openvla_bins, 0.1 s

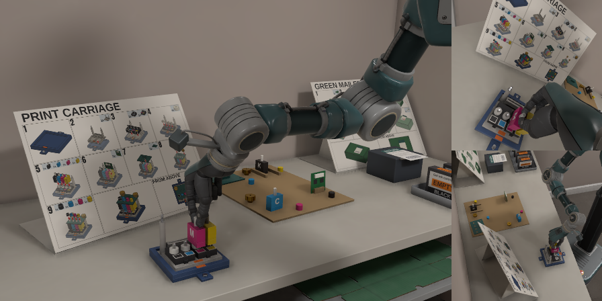R -53 127 880, -8 98 21, -48 -22 85, 0, tips 16 36 124, 17 54 125, 6 44 67, -10 38 59, -21 39 54. Base. Camera 445, 1 -97 -26

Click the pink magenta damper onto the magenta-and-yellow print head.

126 124 127 132 129 126 0 128 127 128 128 128 128 128 128 128 128 128 128 128 128 128 128 128 128
